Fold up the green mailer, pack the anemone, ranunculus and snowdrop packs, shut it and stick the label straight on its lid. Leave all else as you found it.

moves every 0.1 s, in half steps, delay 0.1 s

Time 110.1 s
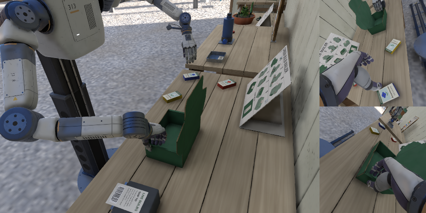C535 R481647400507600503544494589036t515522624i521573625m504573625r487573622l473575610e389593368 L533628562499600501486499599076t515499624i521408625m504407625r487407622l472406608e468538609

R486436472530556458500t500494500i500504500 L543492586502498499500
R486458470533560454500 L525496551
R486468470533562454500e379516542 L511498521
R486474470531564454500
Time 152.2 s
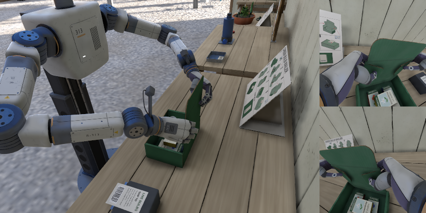C535 R515625398532561572591500459005t514540621i520560624m504562624r487561621l473564609e399580350 L530625433468561428408500540006t515460621i521440624m504438624r488438621l472436610e502592558

Rt502507498r500498500l500497500 Lt501493498i499507498m500502500
Rt502508497i500492498m500497500r500498500 Lm500502500r500502500l500502500
Rt502509497i500492498r500498500l500498500 Lt502492498i500507498m500502500
Rr501497499 Li500508498m500503500r500502500l500502500
Rt502510497i500491498m500497499l500498500 Lt502491497
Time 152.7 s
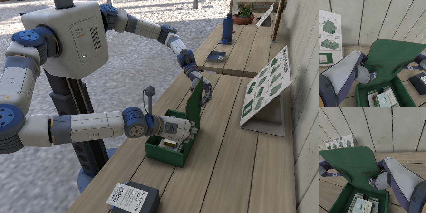C535 R514625398532561572591500459004t514540622i521558624m504559624r488559622l473559609e399580350 L530625433468561427408500540004t514460622i520441624m504441624r488441622l472440610e502592558

Lt502490497i500508498m500503499r500503499l500502500
Rt502511496m500497499r500498499 Li500509498r500503499
Rt502512496i499491497m500496499l500499500 Lm501503499
L499502496500502500500l500501500
Rt501506498i500496498m500499499r500499500 L497502497t501495498i500504498m500502499r500501500
R499500504t500501500i501500500m500500499r501500500 L494500499t500499500i500500499m499500500r500500501
R495500503t500498500i501502500m500502500r500502500l500503500 L493500503t500501500i500498500m499498500r500498500l500497500
